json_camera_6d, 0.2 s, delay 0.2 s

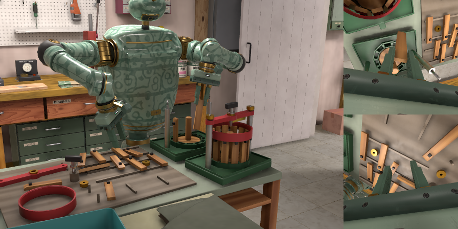R -175 85 1245, 22 85 47, -35 52 -78, 39. L 114 -49 1474, -18 98 7, -96 -17 -23, 24. Base. Camera 570, 1 -96 -26
{"right": {"position": [-0.175, 0.085, 1.245], "rotation": [0.910, -0.001, -0.414, -0.353, 0.519, -0.779], "gripper": 0.039}, "left": {"position": [0.114, -0.049, 1.474], "rotation": [0.211, 0.105, -0.972, -0.960, -0.166, -0.226], "gripper": 0.024}, "base": [0.000, 0.000, 0.000]}

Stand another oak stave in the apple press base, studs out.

{"right": {"position": [-0.190, 0.142, 1.212], "rotation": [0.619, 0.224, -0.752, -0.780, 0.283, -0.558], "gripper": 0.039}, "left": {"position": [0.124, -0.052, 1.557], "rotation": [-0.546, 0.215, -0.810, -0.838, -0.137, 0.529], "gripper": 0.000}, "base": [0.000, 0.000, 0.000]}
